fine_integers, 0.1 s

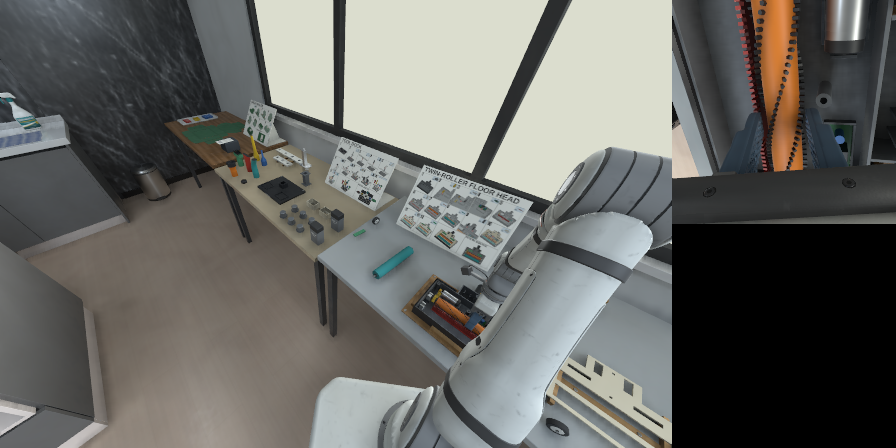R 378 -220 51, -18 14 -97, 76 -61 -22, 36. Base. Camera 7 160 735, 74 9 -66, 12 -99 0
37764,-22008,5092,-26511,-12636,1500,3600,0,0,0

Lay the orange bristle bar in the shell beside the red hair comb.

37742,-22083,4811,-26514,-12636,1489,3123,-28,-1,1
